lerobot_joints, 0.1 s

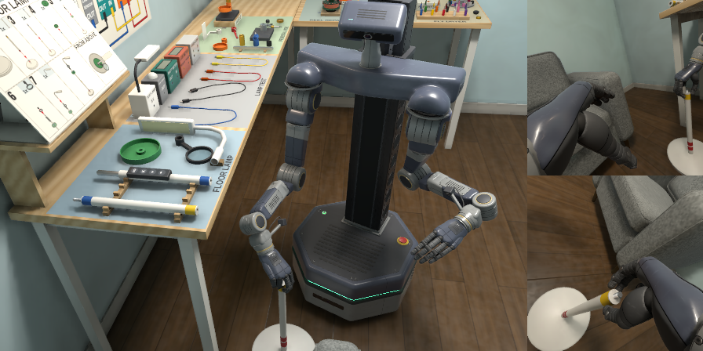R joints -2 22 -4 68 36 -77 -71, 494 -68 428, 0 0 -100, 31 95 0, 28, tips 15 25 124, 24 68 125, 7 68 125, -10 40 66, -21 39 60. L joints 5 -22 61 111 91 -92 -56, 286 308 596, 40 -50 -77, -86 9 -50, 96, tips 15 12 123, 21 -106 124, 4 -106 125, -13 -107 122, -28 -104 102. Torso joints 279. Base. Camera 1308 442 1604, -66 -45 -60, -53 84 -5
{"right_j1.pos": -1.8, "right_j2.pos": 22.1, "right_j3.pos": -3.5, "right_j4.pos": 68.2, "right_j5.pos": 36.1, "right_j6.pos": -76.6, "right_j7.pos": -71.2, "right_grip.pos": 29, "right_thumb_x.pos": 15.2, "right_thumb_y.pos": 25.3, "right_thumb_z.pos": 124.2, "right_index_x.pos": 24.2, "right_index_y.pos": 68.3, "right_index_z.pos": 125.4, "right_middle_x.pos": 6.7, "right_middle_y.pos": 68.2, "right_middle_z.pos": 125.0, "right_ring_x.pos": -10.2, "right_ring_y.pos": 40.0, "right_ring_z.pos": 66.0, "right_little_x.pos": -21.3, "right_little_y.pos": 38.9, "right_little_z.pos": 59.6, "left_j1.pos": 4.6, "left_j2.pos": -22.1, "left_j3.pos": 60.9, "left_j4.pos": 111.3, "left_j5.pos": 91.3, "left_j6.pos": -91.8, "left_j7.pos": -56.2, "left_grip.pos": 100, "left_thumb_x.pos": 15.0, "left_thumb_y.pos": 12.0, "left_thumb_z.pos": 123.1, "left_index_x.pos": 21.1, "left_index_y.pos": -105.7, "left_index_z.pos": 124.2, "left_middle_x.pos": 4.0, "left_middle_y.pos": -106.2, "left_middle_z.pos": 125.3, "left_ring_x.pos": -12.5, "left_ring_y.pos": -106.9, "left_ring_z.pos": 121.5, "left_little_x.pos": -28.1, "left_little_y.pos": -104.4, "left_little_z.pos": 102.2, "t1.pos": 279.0, "forward.pos": 0.0, "left.pos": 0.0, "turn_left.pos": 0.0}

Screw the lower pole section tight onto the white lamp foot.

{"right_j1.pos": -0.2, "right_j2.pos": 30.2, "right_j3.pos": -6.3, "right_j4.pos": 57.4, "right_j5.pos": 40.2, "right_j6.pos": -86.0, "right_j7.pos": -88.8, "right_grip.pos": 29, "right_thumb_x.pos": 15.3, "right_thumb_y.pos": 25.3, "right_thumb_z.pos": 124.2, "right_index_x.pos": 24.2, "right_index_y.pos": 68.4, "right_index_z.pos": 125.4, "right_middle_x.pos": 6.7, "right_middle_y.pos": 68.3, "right_middle_z.pos": 124.9, "right_ring_x.pos": -10.3, "right_ring_y.pos": 39.9, "right_ring_z.pos": 65.9, "right_little_x.pos": -21.0, "right_little_y.pos": 38.8, "right_little_z.pos": 59.7, "left_j1.pos": 4.7, "left_j2.pos": -22.2, "left_j3.pos": 60.9, "left_j4.pos": 111.3, "left_j5.pos": 91.4, "left_j6.pos": -91.8, "left_j7.pos": -56.3, "left_grip.pos": 100, "left_thumb_x.pos": 15.0, "left_thumb_y.pos": 12.0, "left_thumb_z.pos": 123.1, "left_index_x.pos": 21.1, "left_index_y.pos": -105.7, "left_index_z.pos": 124.2, "left_middle_x.pos": 4.0, "left_middle_y.pos": -106.2, "left_middle_z.pos": 125.3, "left_ring_x.pos": -12.6, "left_ring_y.pos": -106.9, "left_ring_z.pos": 121.5, "left_little_x.pos": -28.2, "left_little_y.pos": -104.4, "left_little_z.pos": 102.2, "t1.pos": 279.0, "forward.pos": -0.1, "left.pos": 0.1, "turn_left.pos": 0.0}
